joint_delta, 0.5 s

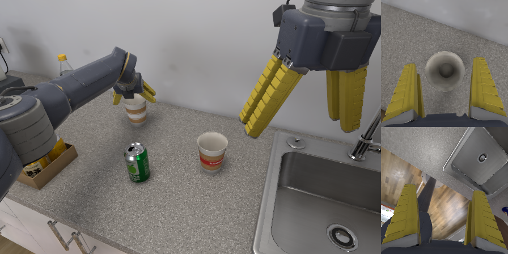R joints 116 44 -82 125 -103 124 -139, 403 -192 354, 0 0 -100, 0 -100 0, 110. L joints 84 6 -87 32 -132 65 -164, 943 127 108, 59 0 -81, 0 -100 0, 110. Camera 145 -16 562, 80 -7 -60, -9 -100 -1

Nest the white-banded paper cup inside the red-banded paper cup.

L497499500498500496502463
